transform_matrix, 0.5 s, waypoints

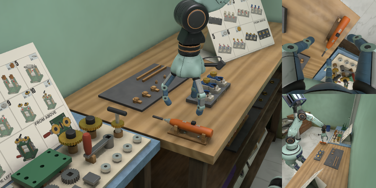R 348 317 106, 1 1 -100, 1 100 1, 93, tips 0 -51 147, 54 30 147, -44 25 147. Base. Camera -14 1125 584, 48 -75 -46, -85 -53 -2
matrix: -1.000 0.011 0.006 0.348 0.011 1.000 0.005 0.317 -0.006 0.005 -1.000 0.106; gripper: 0.093; thumb: 0.000 -0.051 0.147; index: 0.054 0.030 0.147; middle: -0.044 0.025 0.147
base: 0.000 0.000 0.000

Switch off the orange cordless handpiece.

matrix: -1.000 0.011 0.007 0.355 0.011 1.000 0.003 0.315 -0.007 0.003 -1.000 0.146; gripper: 0.096; thumb: 0.000 -0.056 0.146; index: 0.048 0.028 0.147; middle: -0.049 0.028 0.146
